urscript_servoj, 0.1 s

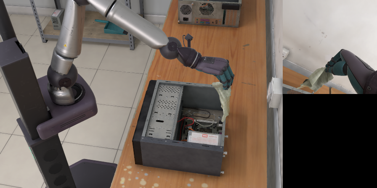R joints 13 23 -36 101 141 7 -128, 514 -420 369, 31 -35 -88, 58 -66 47, 0, tips 14 39 126, 21 51 126, 3 49 127, -13 47 122, -28 49 109. Torso joints 692. Camera -205 -1105 1252, 35 63 -69, 84 -53 -7
servoj([0.2308, 0.4041, -0.6304, 1.7600, 2.4609, 0.1154, -2.2410])
rq_move(255)
set_thumb([0.014, 0.039, 0.126])
set_index([0.021, 0.051, 0.126])
set_middle([0.003, 0.049, 0.127])
set_ring([-0.013, 0.047, 0.122])
set_little([-0.028, 0.049, 0.109])
set_torso([0.692])

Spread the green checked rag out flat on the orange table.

rq_move(254)
set_thumb([0.016, 0.055, 0.122])
set_index([0.020, 0.042, 0.123])
set_middle([0.004, 0.045, 0.124])
